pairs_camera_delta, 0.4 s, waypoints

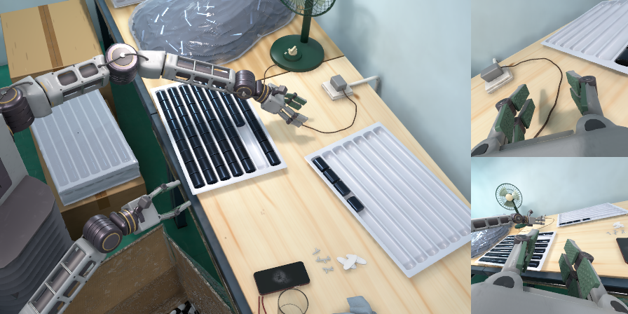R -160 107 1489, 72 -35 60, 47 88 -4, 50. L 223 -155 1907, 84 36 40, -3 78 -63, 70. Camera 1432, 1 -64 -77

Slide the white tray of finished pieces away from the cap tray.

R: position x=+0 y=+0 z=+1 rotation rx=+0.0 ry=+0.1 rz=+0.3 | L: position x=-40 y=-39 z=-46 rotation rx=+0.1 ry=-0.4 rz=+0.3
